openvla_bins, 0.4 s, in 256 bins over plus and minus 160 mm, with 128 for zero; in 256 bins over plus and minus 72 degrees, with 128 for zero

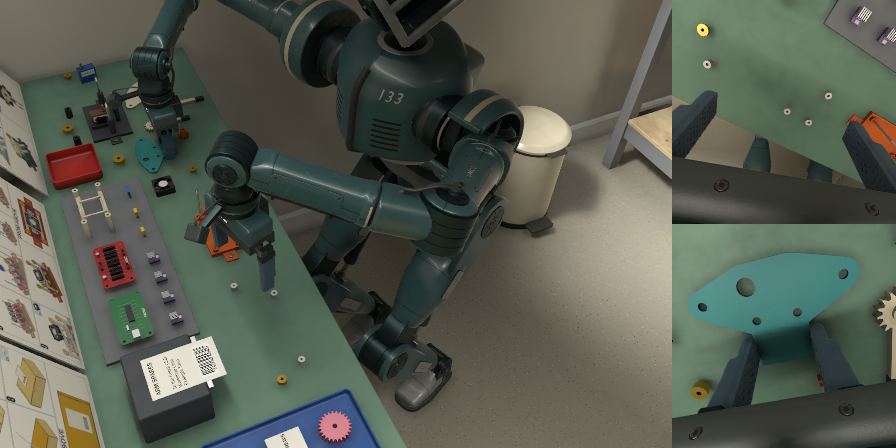R -367 -168 1549, -2 70 72, -42 -66 63, 45. L -144 57 1120, -2 69 72, -66 -55 51, 110. Base. Camera 1839, 2 -69 -72

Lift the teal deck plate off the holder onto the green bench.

128 129 129 128 128 128 129 128 128 128 128 128 128 255 128 128 128
